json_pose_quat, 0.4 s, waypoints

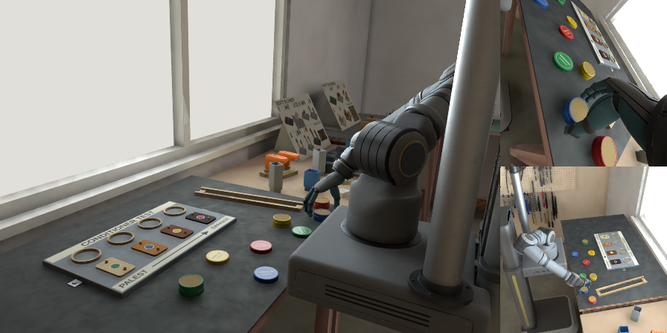R 257 -250 22, 0 0 -100, 81 58 0, 58, tips 12 4 105, 18 74 106, 3 75 105. Base. Camera -66 758 453, 46 -84 -28, -87 -49 2
{"arm": {"position": [0.257, -0.250, 0.022], "rotation": [0.001, 0.458, 0.889, 0.001], "gripper": 0.058, "thumb": [0.012, 0.004, 0.105], "index": [0.018, 0.074, 0.106], "middle": [0.003, 0.075, 0.105]}, "base": [0.000, 0.000, 0.000]}

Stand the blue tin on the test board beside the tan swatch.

{"arm": {"gripper": 0.043, "thumb": [0.012, 0.014, 0.105], "index": [0.018, 0.068, 0.106], "middle": [0.004, 0.069, 0.105]}}
